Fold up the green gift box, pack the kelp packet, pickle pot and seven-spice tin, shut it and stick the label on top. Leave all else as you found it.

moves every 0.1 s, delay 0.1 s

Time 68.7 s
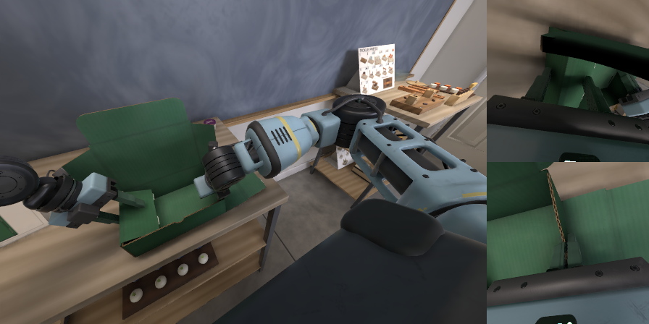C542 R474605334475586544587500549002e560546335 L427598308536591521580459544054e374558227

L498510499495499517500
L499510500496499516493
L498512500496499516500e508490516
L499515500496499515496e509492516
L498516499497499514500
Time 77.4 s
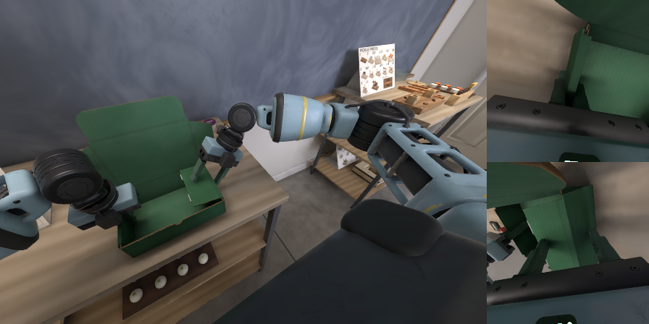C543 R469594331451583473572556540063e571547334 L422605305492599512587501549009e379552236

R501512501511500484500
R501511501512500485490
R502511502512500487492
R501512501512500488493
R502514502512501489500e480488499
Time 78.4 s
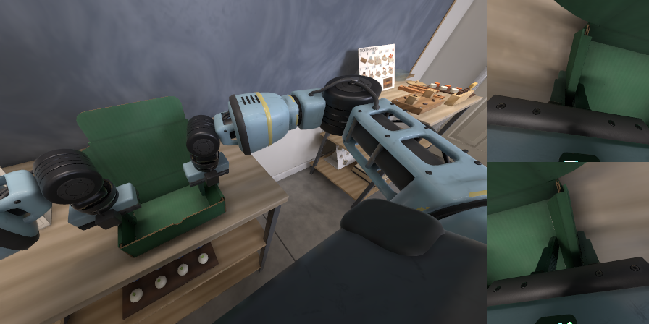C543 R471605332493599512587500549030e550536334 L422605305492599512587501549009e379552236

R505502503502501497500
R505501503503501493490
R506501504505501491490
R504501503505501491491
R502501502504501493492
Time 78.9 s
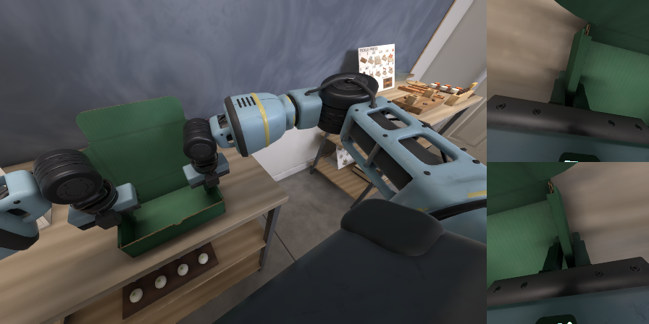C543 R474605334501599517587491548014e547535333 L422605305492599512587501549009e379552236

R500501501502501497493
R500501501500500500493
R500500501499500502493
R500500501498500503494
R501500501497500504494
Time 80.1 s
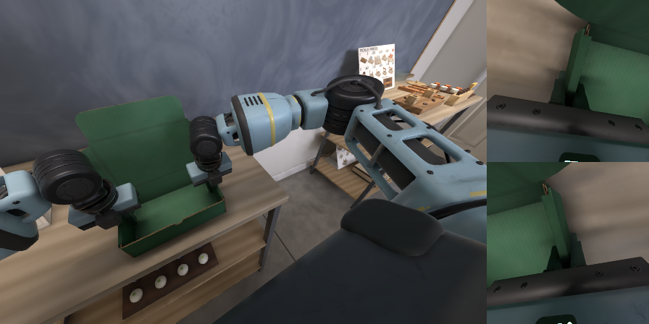C543 R474605334494599513587499549009e552537334 L422605305493599512587500549009e379552236

R503501503514499504509 L497502498510500511509
R503499501517499505500 L496500498513501513500
R502498500517499504500 L498497498513501514500
R502496501518499504500 L498495499513501514500e499495501
R502496501518499504481e495495499 L498495500512501513481e500495502
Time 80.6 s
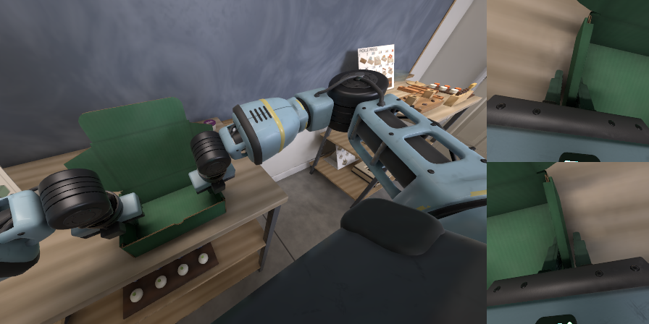C543 R474605334487591538587492549019e553534334 L421606304474591531587508549019e378551235

R501497500511499502500 L498497500507501509500
R501499502 L498498499
R502502502502501497500 L498501499
R503501502 L497501499
hold
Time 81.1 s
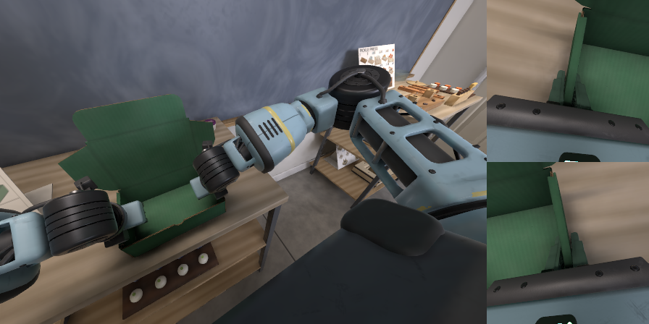C543 R474603334480585548586492550012e554533333 L422604304469585542587509548012e378550234

L496500498
hold
hold
R504501503
R505501503502502495510 L495500498497498504511
R506501504 L493501497
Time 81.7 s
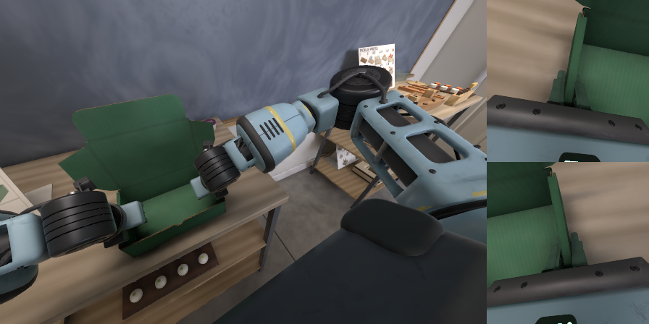C543 R474603334480585548586493550012e554533333 L422604304470585542588508547011e378550234

R507502505 L492501496
R504501503 L496500498
L496501498
R503502502 L496505499
L496509499
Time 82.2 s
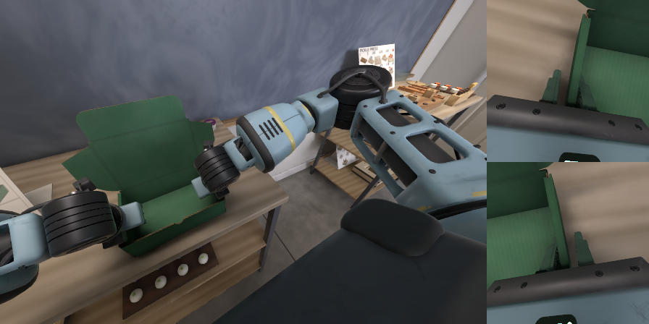C543 R475603334483585549587490549024e553533333 L421605304467585541587511548024e378551234

L496511498
L495514498
R503501502501500499500 L495515498
R503502502 L495515498
R502504502
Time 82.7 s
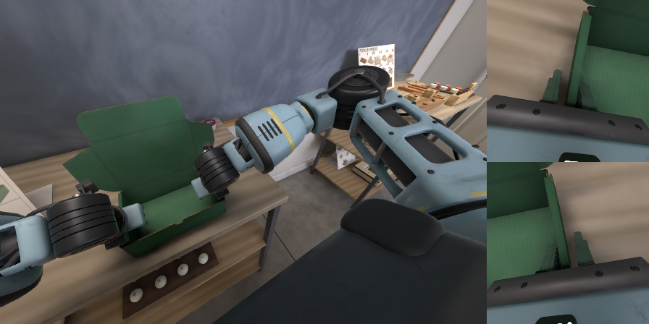C542 R475604335482585550586489549024e553533334 L421606304468586541587510548024e378552234

R501507502 L496511499
R501511502 L496506499
R502514502 L496501499
R502515503 L496498499
R502516503 L496497500
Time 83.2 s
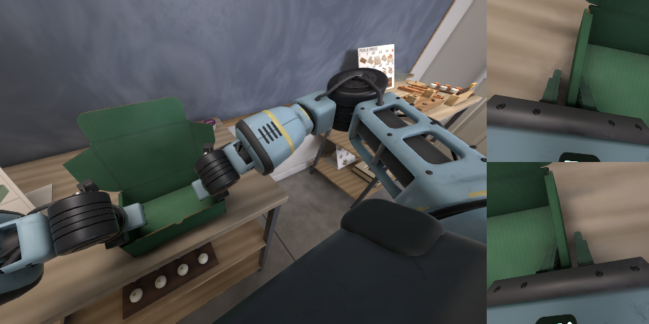C543 R475605334482585549586490549023e553534334 L421606304468586539587511548024e378552234

R501515503 L497497501
R500513502501501499507 L498497503501500502506
R499503502500501502500 L499496503503500499500e498495498
R498492501498501504500e508495500 L501494503503499494500
R498482500494501502500e506488498 L503486500497499492500
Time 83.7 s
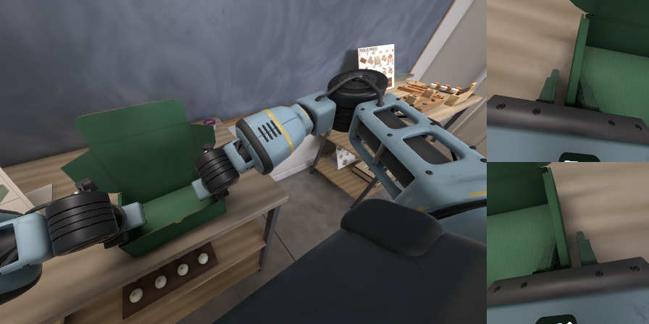C543 R476604334481587546587492549030e555533333 L421604304469586541587508549030e377550233

R499475496490501498500 L505478497491500491500
R501475493487501495500 L505476495488500490500
R501476493485501494500 L505476495487499490500
R500475494485500494500 L505476496487500490500
R501477494486500494500 L505478497488500491500
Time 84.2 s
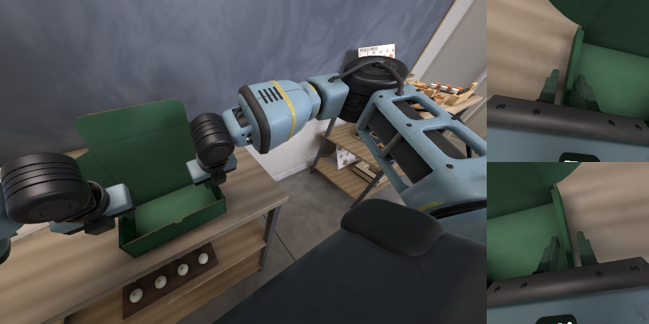C543 R475592331487596526587498549030e557527332 L424593302484596524587502549030e378544234

R501486496491500496500 L503486498493500494500
L501495499
hold
R500500500500500500470 L500501500500500500470
hold
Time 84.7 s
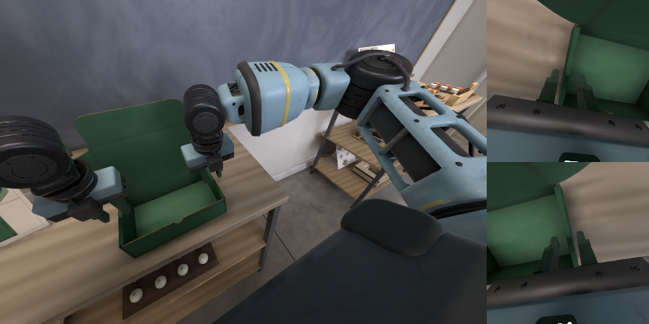C543 R476587330492599515587500549030e556526332 L425588301492598516587500549030e378542235

hold
hold
hold
hold
R500502500 L500501500
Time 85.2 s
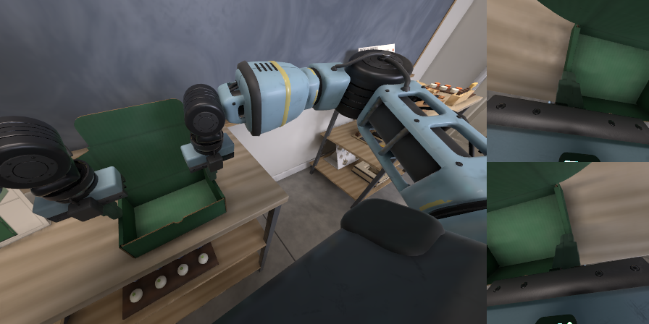C543 R476587330492599515587500549000e556526332 L425588301492598516587500549000e378542235

R500508500 L500507500
R500514500e500504501 L500514500
R500515500e499504501 L500515500
R500516500e498505501 L500515500
R500517500 L500516500498500500500
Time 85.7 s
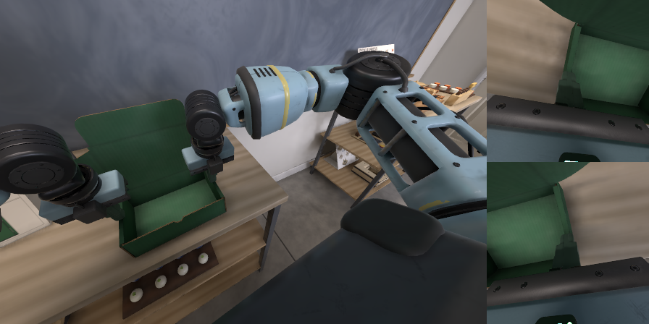C542 R475589331491598516587500549000e555527333 L424590302491598517587499549000e378544235

R501514500 L499513499
R504498499 L499497496
R509481497499500499540 L497480490498500499540e497487494
R521472496500500502540 L492471479501500499540e489482479
R535475493500500503540 L488475466503500499540e482489465
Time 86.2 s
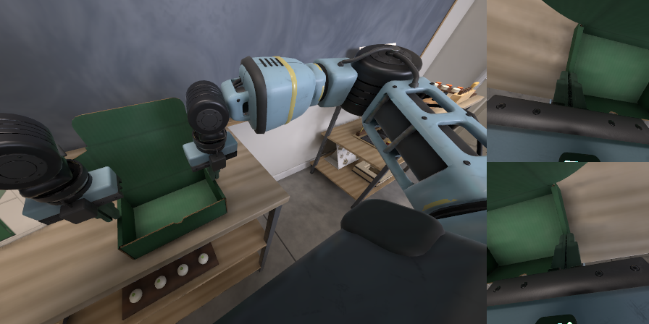C543 R480582328491598515587501549015e562523331 L423583296492598516587499549017e376539230

R542485493500500504540 L485485460503501498540
R543489495499499505540 L483490461504501497538
R543490495499499505526 L483491461504501497500
R543489494500499505500 L484490459504501497500
R543490494500499505500 L484490459504501497500
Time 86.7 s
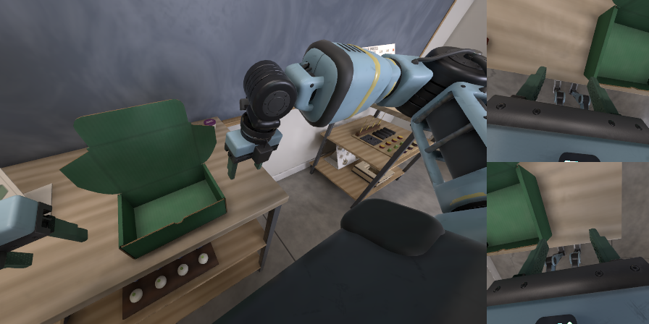C543 R503576325481597515586509551069e590526325 L414576275497597524588491547070e366540204

R540491495499499505500 L485491462504501498500
R525495497 L491495477
L497499493500500499500
hold
hold
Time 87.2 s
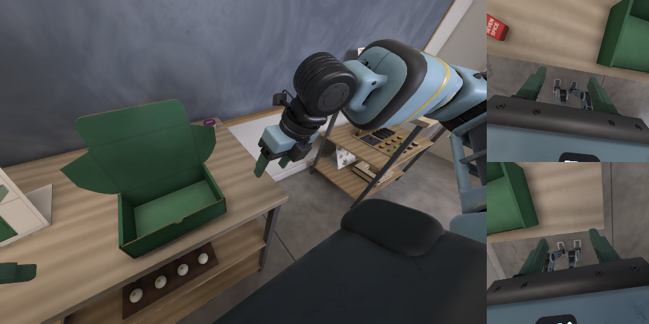C543 R515573324476596514585513551069e604530319 L410574265500596528588487546070e365541189

hold
hold
R500500500 L500499499
hold
hold
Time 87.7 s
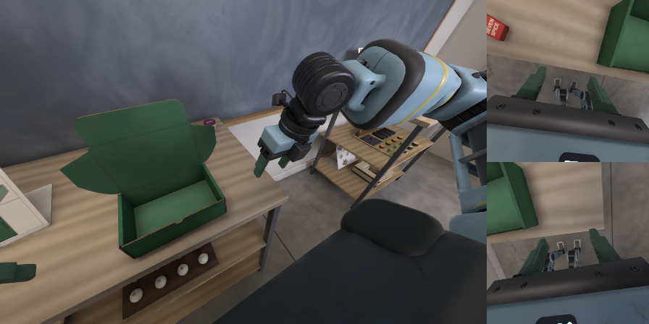C543 R514573324477596514585513551069e604530319 L410574264500596528588487546070e365541189

hold
L489504497500508501517
L477508494500515502500
L472509492500517502500
L473509492500518502500
L473509493500518502500
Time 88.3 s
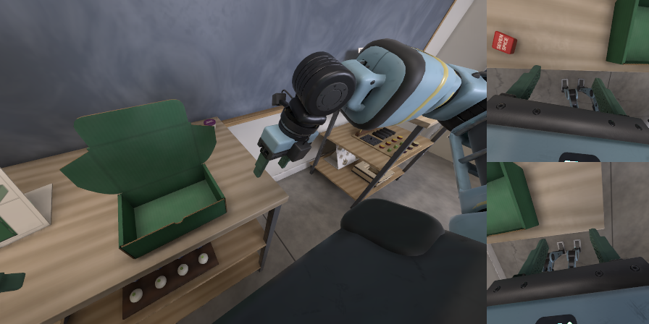C543 R514573324477596514585513551069e604530319 L400577262504596527596489526087e366543178

L473509494500518502500
L473509493500518502500
L473509493500518502500
L473509493500517502500
L473509493500517502500
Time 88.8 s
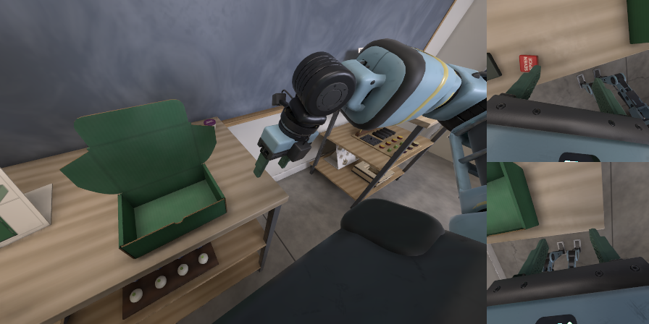C543 R514573324477596514585513551069e604530319 L386582258510596525599491492087e367545169

L473509493500518503500
L473509493500518503500
L473509492500518502500
L473508492500518502500
L473509493500518502500
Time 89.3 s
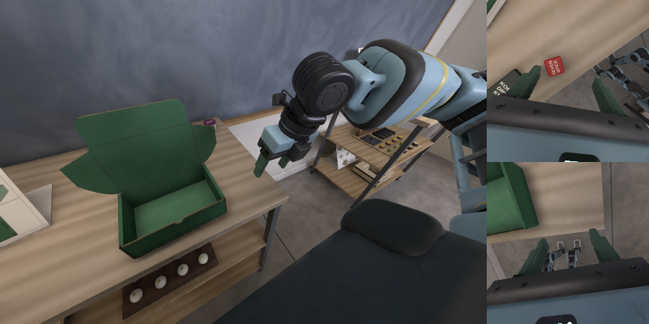C543 R514573324477596514585513551069e603530319 L371587254515597521591495459087e368546166

L473509493500517502500
L473509493500517502500
L473509493500518503500e498497504
L473509493500518503500e498497507
L473508493500518502500e498501507
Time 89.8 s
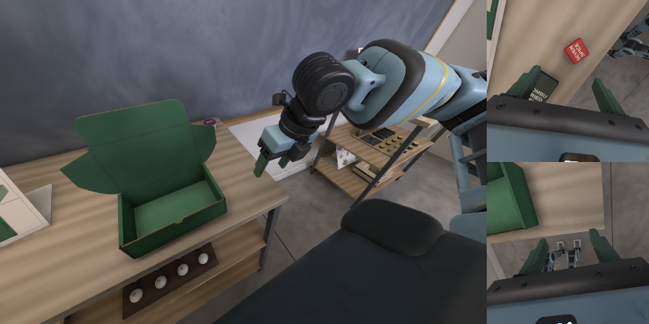C543 R515573323477596514585513551069e604530319 L356591251518597515573498431087e367546168

Re501497499 L473510492500518502500
L472509493500517503500
L468510492500513502500
L466512491500509501500
L478508494
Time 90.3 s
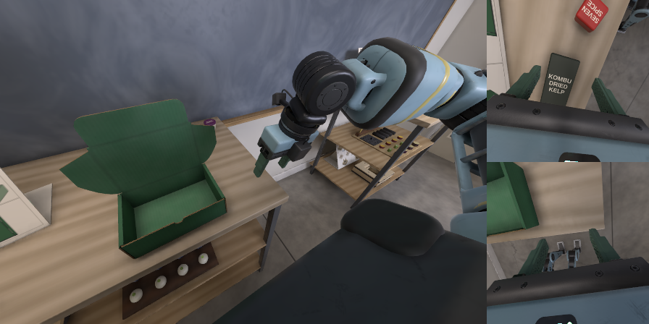C543 R514573324477596514585513551069e604529319 L339597246519598510550500413087e366548173

hold
L500499500500500501500
hold
hold
hold
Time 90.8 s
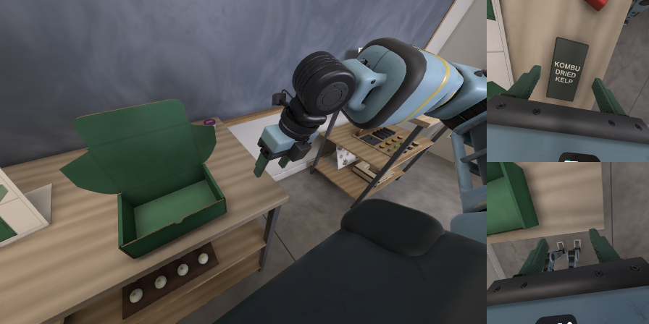C543 R514573324477596514585513551069e604529319 L336598245518598510547500412087e366548174

L499500501
hold
hold
hold
L500513501
L500525501500501500500
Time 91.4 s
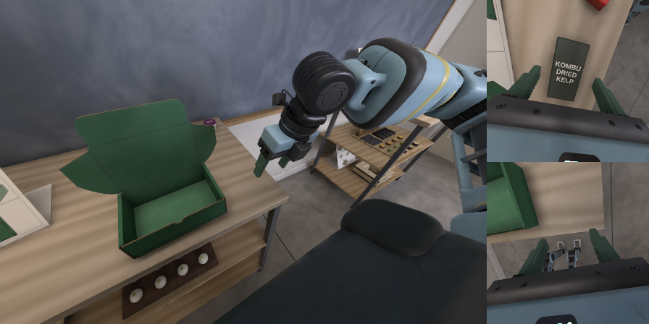C543 R514573324477596514585513551069e604529319 L335600246518598510548500412087e366548174

R500500500 L500524500
L500515500
L500507500
hold
hold
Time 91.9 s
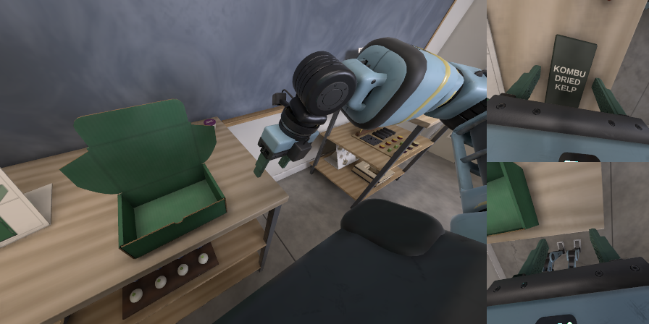C543 R515573323477596514585513551069e604529319 L335607246518598510547500412087e366550175

L500500500500500500460
L500500500500500500460
L501500500500500500460
L501500500500500500460
L500500500500500500490
L500500500500500500490
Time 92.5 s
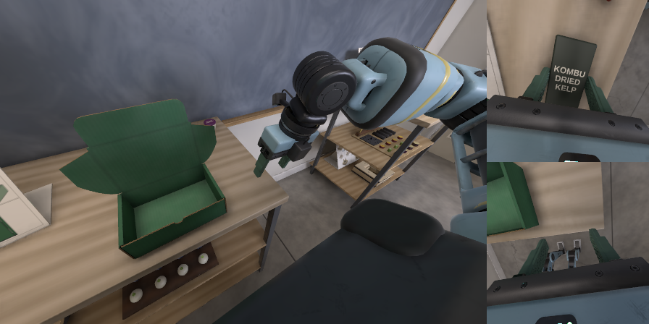C543 R515573323477596514585513551069e604529319 L336607246518598510547500412058e366550174

L499498500500500500490
L498487500500500500490
L498475499
L498469498
L498471498
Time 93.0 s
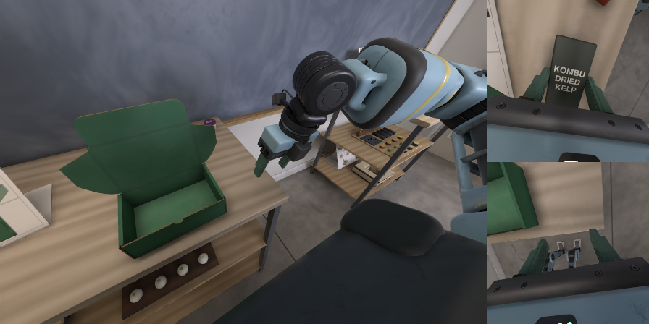C543 R515573323477596514585513551069e604529319 L335598246518598510547500412058e366548174

L498482499
hold
hold
hold
L520497512
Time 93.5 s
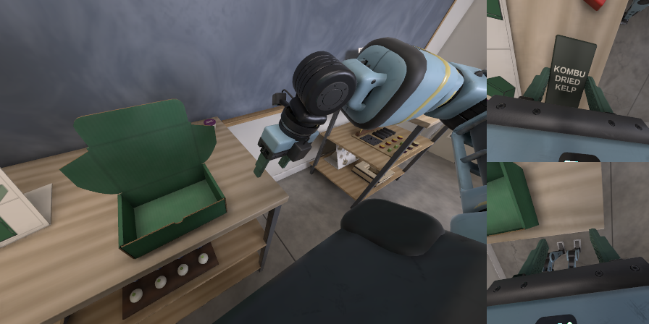C543 R515573323477596514585513551069e604529319 L334594245518598510547500412058e366547175

L539494523
L547493527
L547493527e498497510
L546493526500499499500e498496512
L545492526
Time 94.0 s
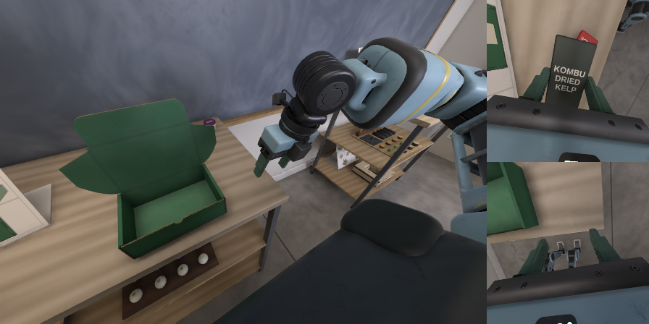C543 R515573323477596514585513551069e604529319 L358590259518598510547500412058e366546178

L546493527
L546494527
L546494526
L546493526500499499500e500497530
L546493527e501495532
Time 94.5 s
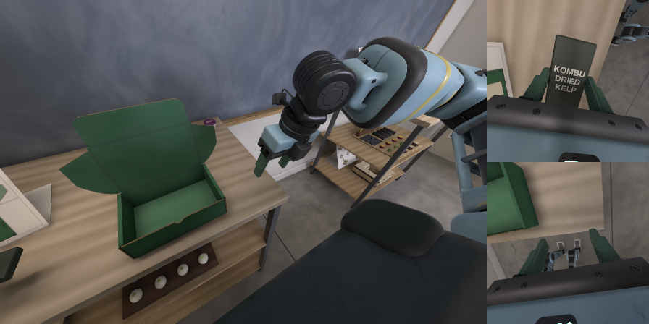C543 R515573324477596514585513551069e604529319 L383587273518598510548500412058e365547192

L546493527
L546495526
L545495527
L546497527500499500500
L546499527e511496539
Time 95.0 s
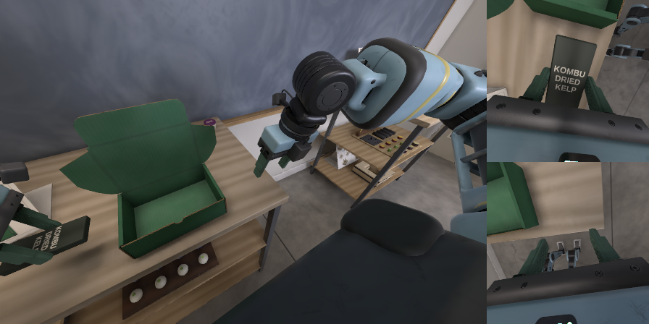C543 R515573323477596514585513551069e604529319 L409584287518598510549500413058e368546213

L546500526e514494540
L546500526
L546500527
L546500527501499499500
L546500526
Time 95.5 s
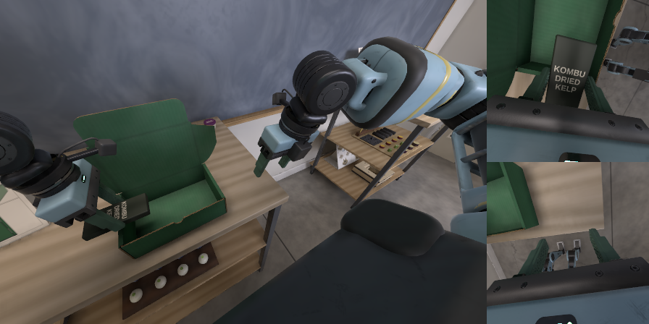C543 R515573323477596514585513551069e604529319 L434584302518598510550500413058e379544235

L543500524e527495536
L527500515
L509499505
hold
hold
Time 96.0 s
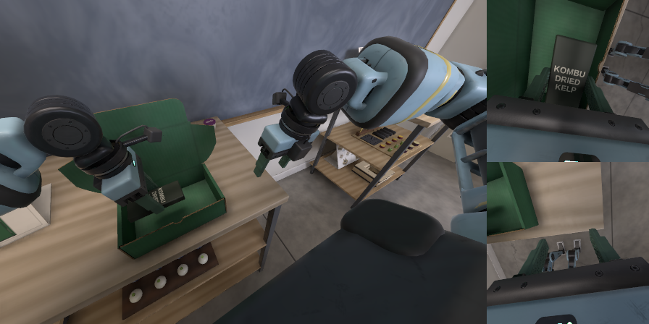C543 R515573323477596514585513551069e604529319 L447584308518598511550500414058e386543245

hold
hold
L500520500
L499539500
L499546500
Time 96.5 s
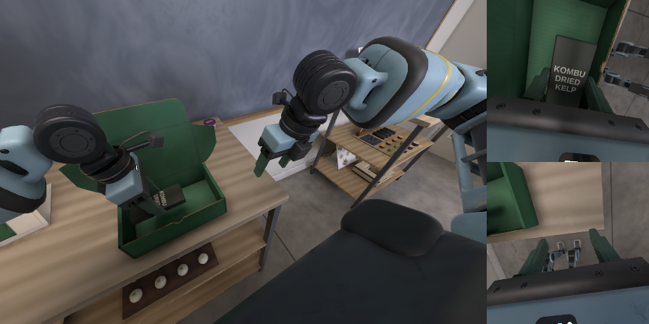C543 R515573323477596514585513551069e604529319 L446592308518598510550500413058e386547244

L499541500
L500532499
L500519500e501505500
L500509500e501500500
hold
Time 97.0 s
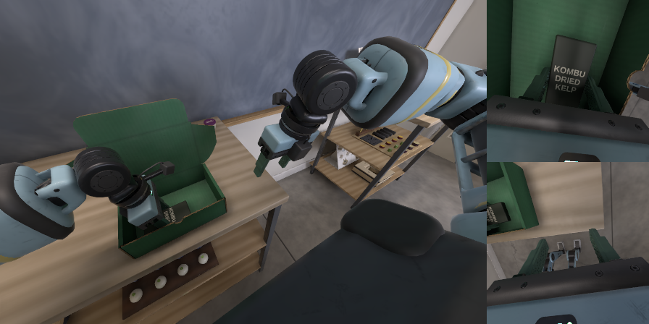C543 R514573324477596514585513551069e604529319 L446607309518598511550500413058e386555244

hold
hold
L500502500499500500511
hold
hold
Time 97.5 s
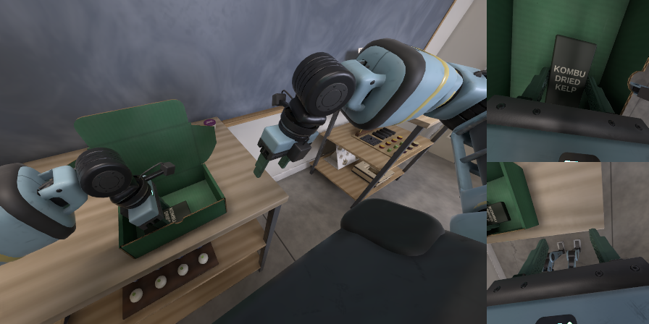C543 R514573324477596514585513551069e604529319 L446607309518598510550500413069e386555244

hold
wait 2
L500496499
L498477498
L495456498
L494449496500498500500
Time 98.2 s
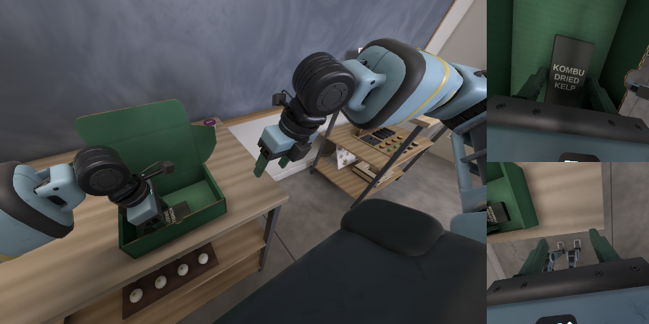C543 R515573324477596514585513551069e604529319 L446600308518598510550500413069e385550243

L493453493500496499500
L490464489500490499500e491481489
L487475486500484498500e488485484
L485482483500481498500e487489481
L484485481500481498500
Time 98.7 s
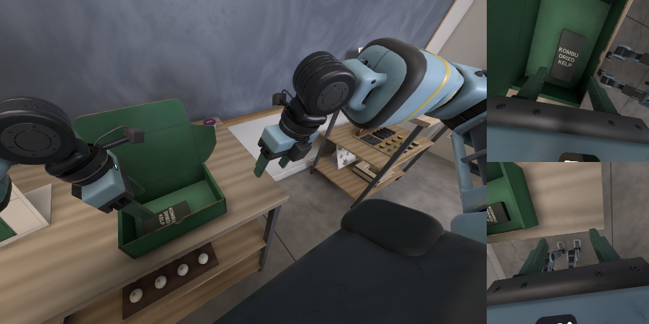C543 R515573323477596514585513551069e604529319 L440580302518597514565499424069e379541236

L483487479499481498500
L483488479499481498500
L484488480500482498500
L484488480500482498500
L483488479500481498500
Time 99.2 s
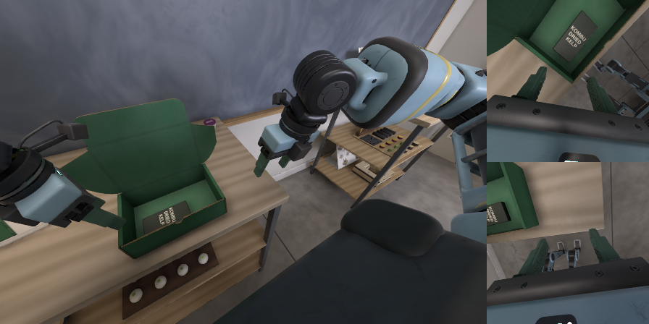C543 R515573323477596514585513551069e604529319 L431573291515597520588496452069e372538222

L483488479499481498500
L483488479499482498500e492493474
L483488480500482498500e493492473
L483488480500481498500e494492473
L483489479499481498500
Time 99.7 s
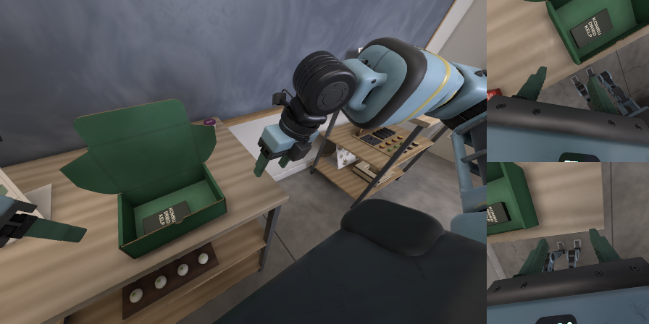C543 R515573323477596514585513551069e604529319 L421566280511596525599493487069e368534208

L483488479499482498500
L483488480500482498500
L483489479500481498500
L483492479499481498500
L485501482500481499500
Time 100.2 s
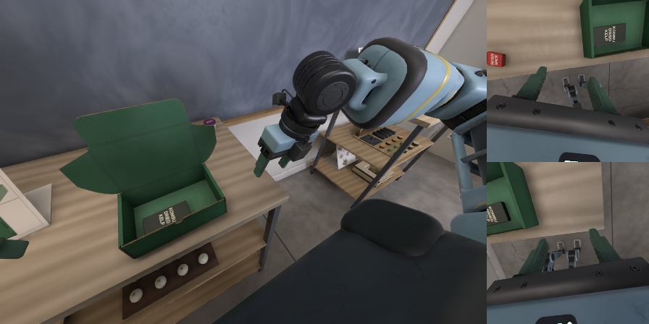C543 R515573323477596514585513551069e604529319 L412560269505596527597489522069e366533194

L487513485500482499500
L492529491499487499500
L497537497500492499500
L500526499500496499500
L501509500
